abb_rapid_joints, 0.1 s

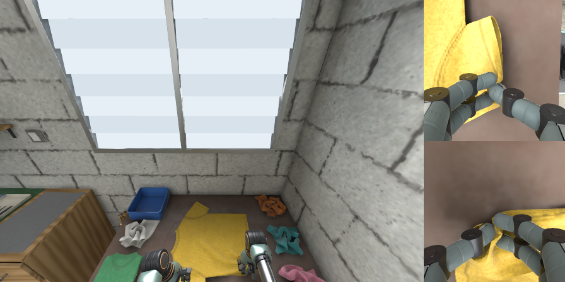R joints 10 -7 70 -5 -83 -88, 453 -169 15, -5 4 -100, 0 100 4, 0, tips 0 -7 142, 12 7 144, -12 8 144. L joints -6 -7 92 15 -86 -2, 382 112 51, 0 -37 -93, -100 0 0, 0, tips 0 3 141, 12 -6 145, -12 -7 145. Torso joints 930. Base. Head 0 28. Camera 143 0 880, 88 0 -47, 0 -100 0
T_ROB_R: MoveAbsJ [10.5,-7.4,69.6,-5.2,-82.7,-87.7], vmax, fine, tool0;
T_ROB_R: g_MoveTo 0.0;
T_ROB_R: Set_thumb [0.0,-6.7,142.4];
T_ROB_R: Set_index [11.5,7.3,144.1];
T_ROB_R: Set_middle [-11.5,7.7,143.8];
T_ROB_L: MoveAbsJ [-5.9,-6.6,92.1,15.2,-86.5,-1.8], vmax, fine, tool0;
T_ROB_L: g_MoveTo 0.0;
T_ROB_L: Set_thumb [0.0,3.2,141.2];
T_ROB_L: Set_index [11.5,-5.6,144.8];
T_ROB_L: Set_middle [-11.5,-7.4,144.8];
Set_torso [930.2];
Set_base [0.0,0.0,0.0];
Set_head [0.0,27.9];

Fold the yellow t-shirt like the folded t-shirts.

T_ROB_R: MoveAbsJ [10.8,-7.5,68.5,-5.3,-82.3,-87.5], vmax, fine, tool0;
T_ROB_R: Set_thumb [0.0,16.7,127.4];
T_ROB_R: Set_index [11.5,-11.0,135.0];
T_ROB_R: Set_middle [-11.5,-12.2,134.9];
T_ROB_L: MoveAbsJ [-5.8,-6.6,92.1,15.2,-86.5,-1.8], vmax, fine, tool0;
T_ROB_L: Set_thumb [0.0,-17.7,128.0];
T_ROB_L: Set_index [11.5,14.1,133.8];
T_ROB_L: Set_middle [-11.5,12.7,134.5];
Set_base [0.0,-0.1,0.0];
Set_head [0.0,28.1];
